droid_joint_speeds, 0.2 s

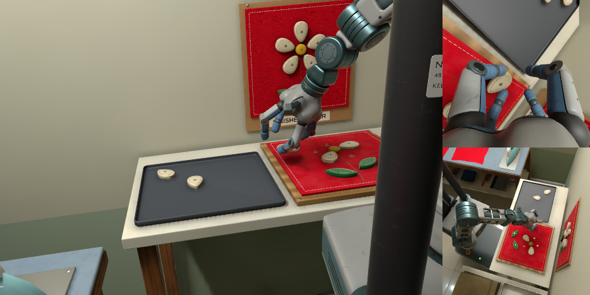R joints 44 -83 18 119 -9 10 32, 512 228 70, 31 46 -84, 91 10 39, 58, tips 0 -39 157, 38 0 157, 0 38 157, -39 0 157. Torso joints 538. Camera -361 307 409, 92 8 -38, 5 -100 -8

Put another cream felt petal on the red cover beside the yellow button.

[0.30, 0.53, 0.19, -0.19, -0.56, 0.17, -0.77, 0.65, 0.000, 0.000, 0.000, 0.000, 0.000, 0.000, 0.000, 0.000, 0.000, 0.000, 0.000, 0.000, 0.000]
